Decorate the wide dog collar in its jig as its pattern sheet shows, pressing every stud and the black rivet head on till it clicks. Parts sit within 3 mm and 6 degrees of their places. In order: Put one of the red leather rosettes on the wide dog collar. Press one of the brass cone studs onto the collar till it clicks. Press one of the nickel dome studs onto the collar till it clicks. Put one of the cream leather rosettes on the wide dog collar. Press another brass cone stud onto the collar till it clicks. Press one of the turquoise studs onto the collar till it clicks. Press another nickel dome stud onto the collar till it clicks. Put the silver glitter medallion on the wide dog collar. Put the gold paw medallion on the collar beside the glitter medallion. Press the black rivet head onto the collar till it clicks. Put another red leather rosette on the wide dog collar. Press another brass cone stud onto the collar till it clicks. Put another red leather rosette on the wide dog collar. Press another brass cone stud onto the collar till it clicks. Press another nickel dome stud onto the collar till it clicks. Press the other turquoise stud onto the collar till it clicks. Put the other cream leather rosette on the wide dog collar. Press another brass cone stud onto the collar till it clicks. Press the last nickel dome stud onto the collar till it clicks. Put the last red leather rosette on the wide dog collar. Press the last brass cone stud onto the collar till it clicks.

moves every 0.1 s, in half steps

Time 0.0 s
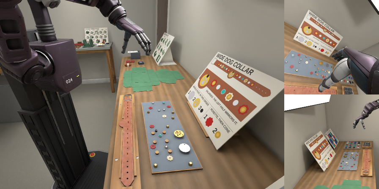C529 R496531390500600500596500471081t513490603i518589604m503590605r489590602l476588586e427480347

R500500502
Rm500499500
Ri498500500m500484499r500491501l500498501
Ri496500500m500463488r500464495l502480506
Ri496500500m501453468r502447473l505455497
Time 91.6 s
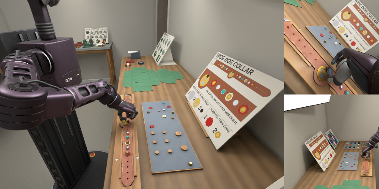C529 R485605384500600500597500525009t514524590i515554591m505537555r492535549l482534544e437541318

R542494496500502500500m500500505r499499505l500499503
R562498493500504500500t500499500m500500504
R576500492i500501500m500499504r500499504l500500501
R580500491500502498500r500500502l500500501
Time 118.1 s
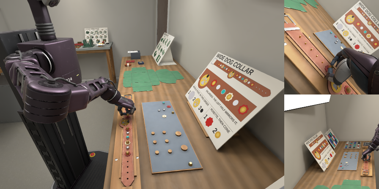C529 R482607395501600500597499525003t514527590i515549592m506536558r492534551l482534546e446544326

hold
hold
R500502502
R502504502
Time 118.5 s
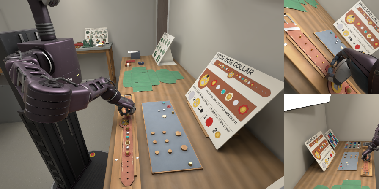C529 R483608396500600500597500525003t514527590i515549592m506536558r492534551l482534546e446544326

R502506504
R500506504
R498504502
R498504502
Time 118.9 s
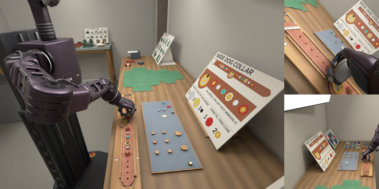C529 R483609396500600500597500525003t514527590i515549592m506536558r492534551l482534546e447545326

R498506502
R500508502
hold
hold
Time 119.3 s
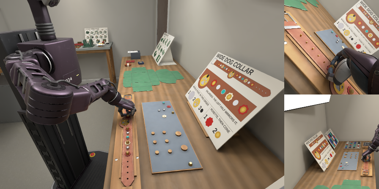C529 R483610396500600500597500525002t514528590i515549592m506536558r492534551l482534546e447545326

hold
R500506500t501507498i501494497
R500510500t502513494i503488493m500501499l500500499
R500512500t503518491i504483489m500501498r500501498l500500498
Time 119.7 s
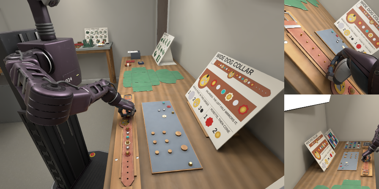C529 R483610396500600500597499525000t516530588i515548591m506537557r492535551l482534546e447546326

R500512500m500500497
R500516500t501515493m500500498r500500498l500500498
R500518500i504483489m500500498r499500498
R500518500498500502500t500514494m500501498l500501499
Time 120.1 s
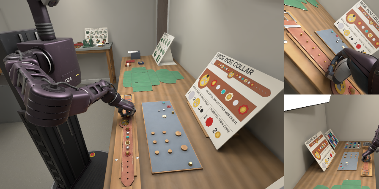C529 R483611396501600501597499525000t517531587i515548591m506537554r492535548l482534544e446547326

Rt500515493
hold
Rr500501499
hold
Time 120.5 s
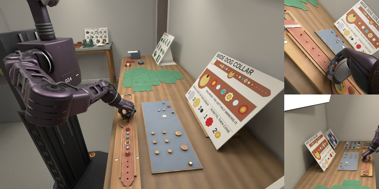C529 R483611396501600500597499525000t517531587i515548591m506538553r491536547l482535543e446547326

R500512500t500508497i502491495
R500504500t500500501i500499500r500499500
R500498500t500498501i500502500
R500494500t499496501i499503500
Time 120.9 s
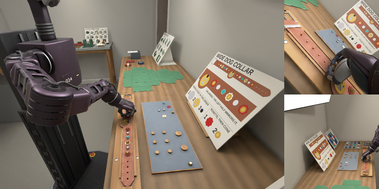C529 R483610396500600500597500525002t518529588i515550591m506538553r491535548l482535543e446546326

R500486498
R500476498
R498476500t499500500i500503500m500499503r500500502l500500501
R498486502t499499501i500503501m500500505r500499505l501498503
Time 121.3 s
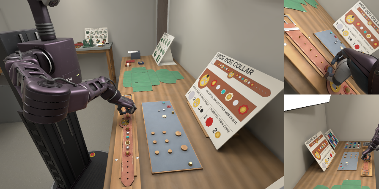C529 R482606395500600500597500525005t516527588i515553591m506537554r491535549l482535544e446544325

Rt499498502m500500505l500498504
Rt499498502m500500505r500500502l500499502
Rt499504501i500495500m500499505r500500504l500500504
hold
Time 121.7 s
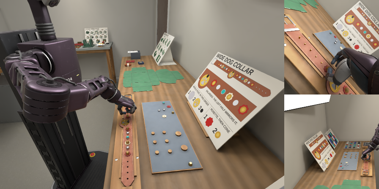C529 R483606395500600500597500525004t515528590i515552592m506537561r491534554l482533548e446543325

Ri500495500
Ri501495500
Rt500501500i501495500
Rt500497500i501495500
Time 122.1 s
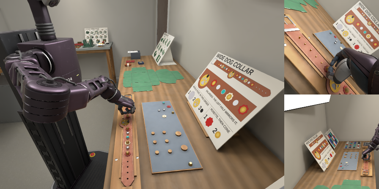C529 R483606395500600500597500525000t515531590i516545592m506536562r491534556l482533550e446543325

Rt500499500i500499500
Rt500505498i500496497m500500499r500500499l500500499
R498504502t500505501i500498500m499500500r500499500l501500500
R498508502r500499500
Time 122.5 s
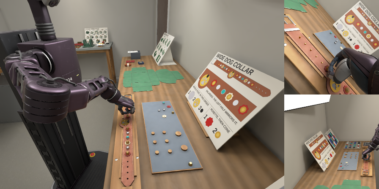C529 R482607395500600500597500525000t515533590i516543591m505536562r492533555l482533550e446543325

R500508502t500503501m500500501r500500501l500500501
R500504502t500502499i500498499r500501500
Rt501509494i502490493m500500499r500501498l500500499
Rt500505496i501494496m500500497l501500498
Rt500502499i500497499r500500497
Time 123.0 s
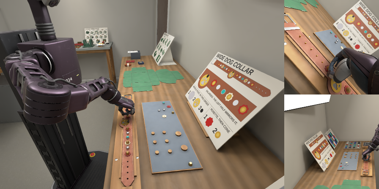C529 R483608395500600500597500525000t515534590i516542591m505536561r492534554l482533549e446544325

Rm500500497l500500498
R500504502t500502499i500498499m500500497r500500498l500500498
R500508502i501498498r500500498l500500498e502498502
R498510502r500501498l500501499
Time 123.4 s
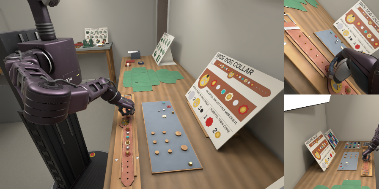C529 R483608395500600500597500525000t514533590i516542591m505536557r492534552l482533547e446544325

R498512500t502509495i502493495r500501499
R500514500t503515491i503487490m500501499r500501499l500500499
R500518500t504518489i504484488m500501498r500501498l500500498
Rm500500498
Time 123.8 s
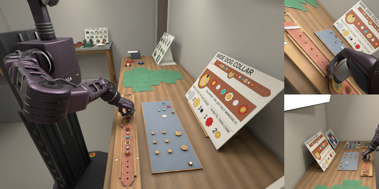C529 R482609395501600500597499525000t514534589i516542590m505537556r492535550l482534545e446544325

Rm500500498r500501498l500501498
Rm500500498r500501498
Rl500501499
Rm500501499
R500508500
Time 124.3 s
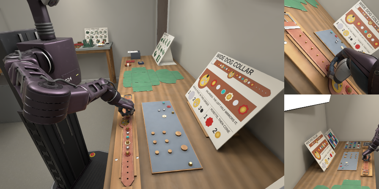C529 R482609395501600500597499525000t514534589i516542590m506538553r492536547l482535543e446544325

R500496500
R500484500
R500476500
R504480504500498500500t503516489i503486489
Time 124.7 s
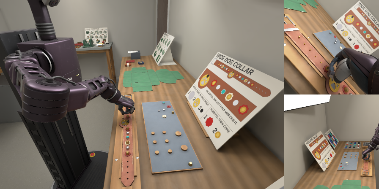C529 R483605395500600500597500525000t514534590i516542591m506538553r492536547l482535543e446543325

R515490511500494500500t502507495i501495495m500500502r500498502l501498502
R536496517500486500500t501495500i499507500m500499505r500498506l501497504
R558498525500478500500t500491501i497511501m500500507r500498507l500499504
R577498532500470500500i497510502l500500503
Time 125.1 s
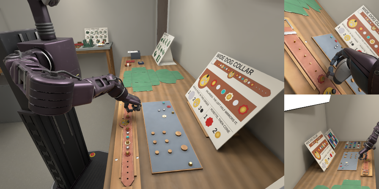C529 R491605398500600500593500536002t515529590i516550591m506537559r492534553l482533547e448540328

R585498537500466500500i498506501m500500504r500499502l500500501e538470543
R591500536500464500500r500500501l500500501
R592500538500464498500m500499502r500500501l500500501
R587504535500466498500
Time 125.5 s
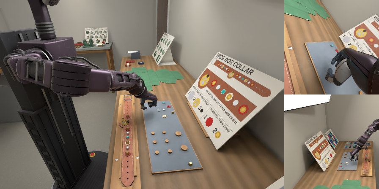C529 R510605406499600500581501559007t514526591i515553592m506537562r492534555l482533549e457535338

R577510532502472498500l500500501
R558518525502478498500
R538526517500484498500l501500501
R521522510
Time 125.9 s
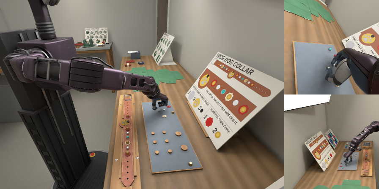C529 R521609410500600500572500570007t514525591i515553592m506537562r492534555l482533549e463537348

hold
hold
hold
hold
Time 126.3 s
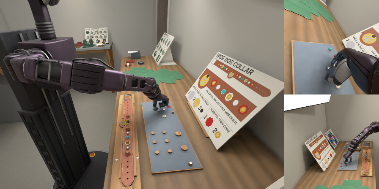C529 R522610410500600500572500570007t514525591i515553592m506537562r492534555l483533550e464539349

R500506502
R500512502
R500514504500498500500
R500514502
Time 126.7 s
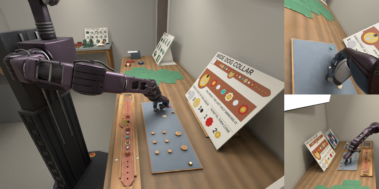C529 R522612410500600500571500570007t514525591i515553592m506537562r492534555l483533550e464540350

R498510502500500500500
R498506502t500504500i500495500
R498502502500502500500
R498500502500504500500i500495500
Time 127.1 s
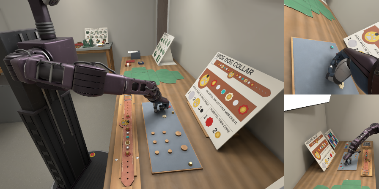C529 R522613410500600500572500569002t514528591i515550592m506537562r492534555l483533550e464542350

Rt500498500i500498500
Rt501501498i501497498m500500499r500500499
Rm500500497r500500498l500500498
Rt500503499r500500497
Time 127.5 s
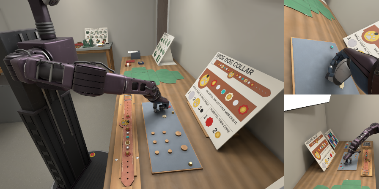C529 R522613410500600500573500569003t515527590i516549591m506537560r492534554l482533549e464541350

Rm500500497l500500498
R498498502m500500498r500500498l500500498
R498490502m500500498r500501498
R496480502i500497499l500501499
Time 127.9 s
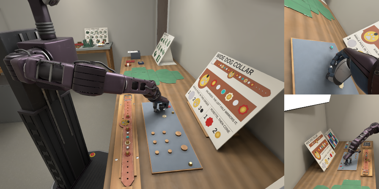C529 R522613410500600500573500569002t514528590i516549592m506537558r492534552l482533547e464541350

R488470501500502500500
R474464496500504500500
R451466490500506500500
R429470488500508500500
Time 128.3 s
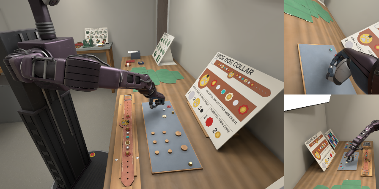C529 R515606409500600500575500566002t514528590i515549592m506537557r492534551l482534546e462535345

R412482485500508500500
R406494484500510500500
R404500482500510502500
R406502482498510502500e464512455
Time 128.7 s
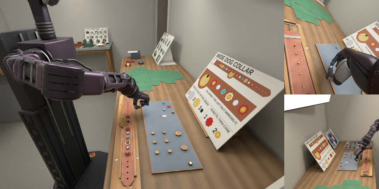C529 R496604405500600500579499561002t514528590i515549592m506537557r492534551l482534546e454535334

R416508485498510502500e469518462
R429514490500508502500e473524468
R449516494500504500500e482522479
R468520497498502500500
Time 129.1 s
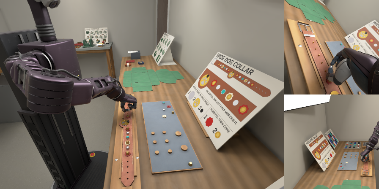C529 R484606402501600500582499557002t514528590i515549592m506537557r492534551l482534546e448539327

R484514499498502502500
hold
R498500500
hold
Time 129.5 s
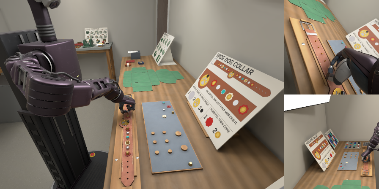C529 R482608402500600500583500556002t514528590i515549592m506537557r492534551l482534546e448541327

hold
R500502502
R500504502
R500506502
R500506502
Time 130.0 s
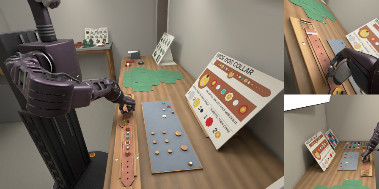C529 R482609402500600500583500556002t514528590i515549592m506537557r492534551l482534546e448541327

R500506502
hold
R500504502
R500506502
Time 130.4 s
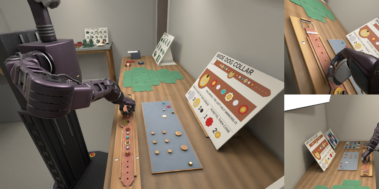C529 R482610402500600500582500557002t514528590i515549592m506537557r492534551l482534546e448542327

R500506502
hold
hold
R500504502t502504498i501497498
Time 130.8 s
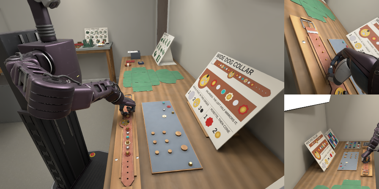C529 R482610402500600500582500557003t514527590i515548592m506537557r492534551l482534546e448542327

R500508502t502509496i502493496
R500512502t502513494i502489494m500500498r499501498l500500499
R500514502500500500500t502516492i502486492l500500498
R500516502t503518491i502485490m500500497r500500498
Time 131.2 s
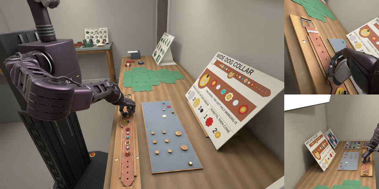C529 R482611402500600500582500557002t515527590i517548591m506537556r491535550l482534545e448543327

R500520502t503519490i502483489r500501498l500501498
Rt503519490m500501498
hold
Rm500501499r500500499
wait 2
